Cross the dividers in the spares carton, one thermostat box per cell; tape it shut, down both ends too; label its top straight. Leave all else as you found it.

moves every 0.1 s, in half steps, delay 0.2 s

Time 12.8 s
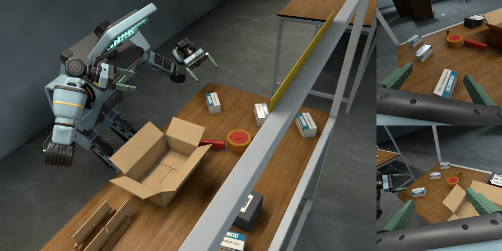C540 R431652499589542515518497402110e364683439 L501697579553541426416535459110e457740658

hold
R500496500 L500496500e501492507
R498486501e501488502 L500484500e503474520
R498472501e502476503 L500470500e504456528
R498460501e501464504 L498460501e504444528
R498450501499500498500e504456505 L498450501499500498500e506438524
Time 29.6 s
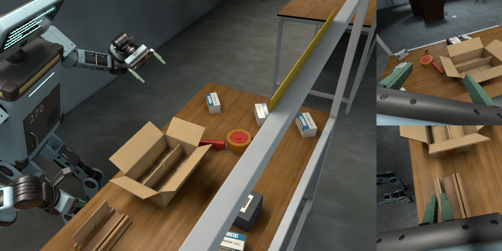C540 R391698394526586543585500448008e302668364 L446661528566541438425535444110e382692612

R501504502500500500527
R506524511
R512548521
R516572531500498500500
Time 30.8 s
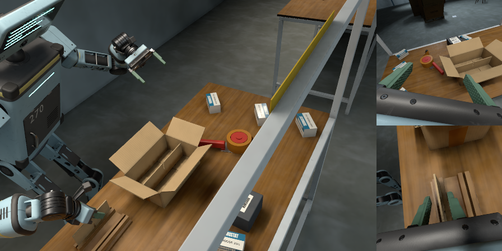C540 R395726401526587543586500449035e305681369 L446661528566541438425535444110e382692612

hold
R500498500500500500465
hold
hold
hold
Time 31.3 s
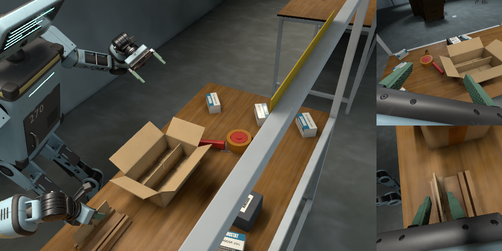C540 R395726401526587543586500448021e305681369 L446661528566541438425535444110e382692612

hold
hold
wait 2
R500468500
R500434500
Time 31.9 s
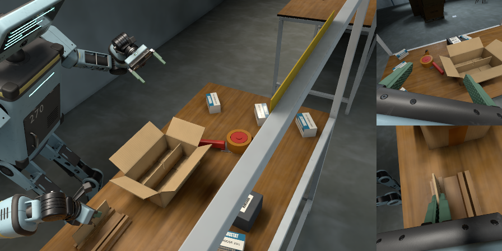C540 R395726401526587543586500448003e305681369 L446661528566541438425535444110e382692612

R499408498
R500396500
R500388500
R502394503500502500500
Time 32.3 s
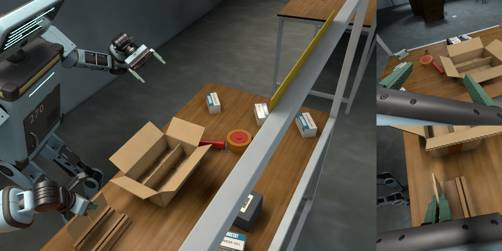C540 R395707401526587543586500448004e306675366 L446661528566541438425535444110e382692612

R525408516500516500500
R551428536501534502500
R573464555501550502500
R586492562500560500500
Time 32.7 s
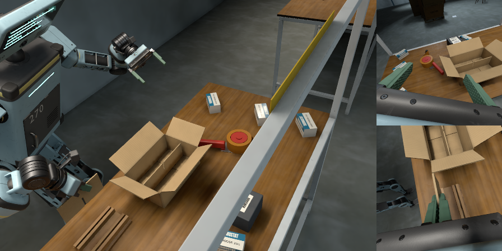C540 R401687405531587539578500437003e316672367 L445661528566541438425535444110e382692612

R591504566500564497500
R591504566500566497500
R590504564500566500500
R590506564500566500500
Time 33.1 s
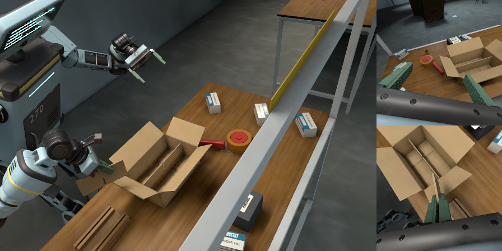C540 R420686420545587521541500409003e337677376 L446661528566541438425535444110e382692612

R587506564500564500500
R586506565500566500500
R586508565500566500500e593468590
R583512565500564500500e584438582
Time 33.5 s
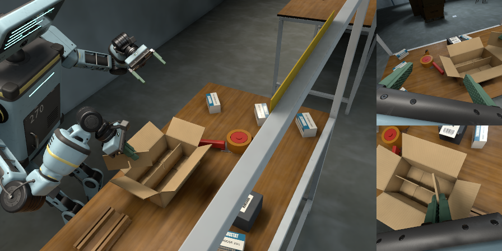C540 R439687434549587496492500400003e360677395 L446661528566541438425535444110e382692612

R577522560500560500500e572432583
R566536550500552500500e557454587
R539548528500532497500e529490556
R513556507
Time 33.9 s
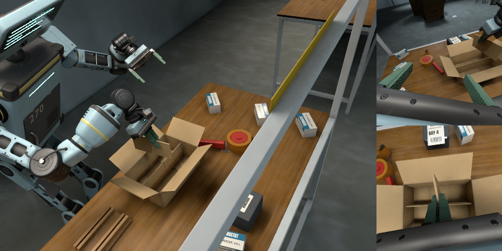C540 R456691448543587475450499413003e376664414 L446661529566541438425535444110e382692612

R500538497
R499516498501500502500
hold
hold
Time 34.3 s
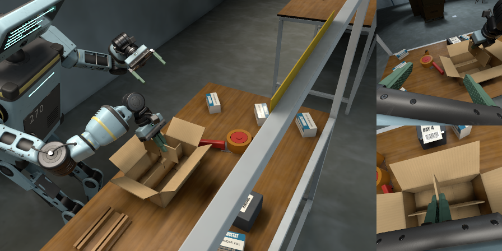C540 R458699449543586473446500416003e376667416 L445661528566541438425535444110e382692612

R500520497
R501538494
R502544496
R500540500
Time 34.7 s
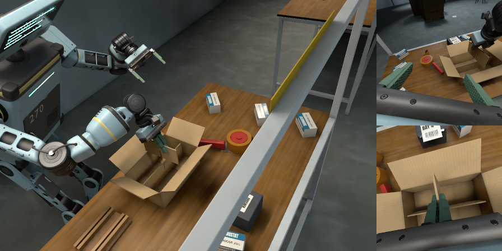C540 R458703448542587473445500416003e375669416 L446661528566541438425535444110e382692612

R498540501
R498540501
R498540501
R498538501
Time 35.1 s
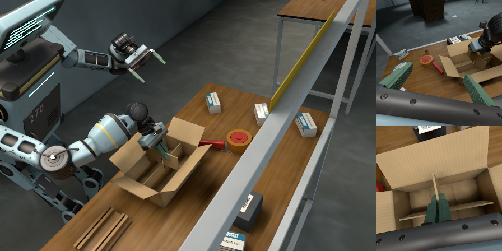C540 R458712448542587473445500416003e374673417 L446661528566541438425535444110e382692612

R498536501
R500536500
R500534500
R500532500
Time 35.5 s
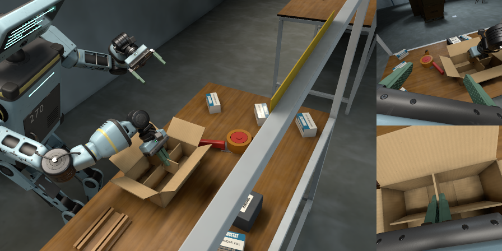C540 R458720448542587473445500416003e373676417 L446661528566541438425535444110e382692612

R501530502
R500530500
R500518500
hold
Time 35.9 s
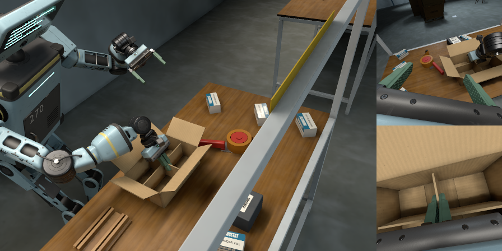C540 R458727449542587473446500416003e372679419 L446661528566541438425535444110e382692612

hold
R500504500500500500513
hold
hold
hold
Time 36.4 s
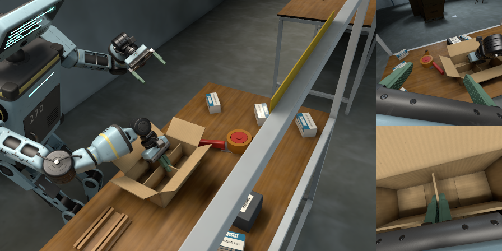C540 R458728449542587473446500416015e372680419 L446662528566541438425535444110e382692612

hold
hold
R499476498
R499450498
R500426500
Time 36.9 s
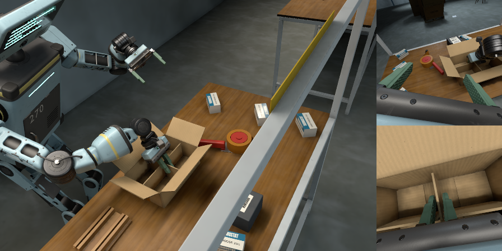C540 R458728449542587473446500416016e372679418 L446661528566541438425535444110e382692612

R500414500
R500406500
R500412500
R500430500
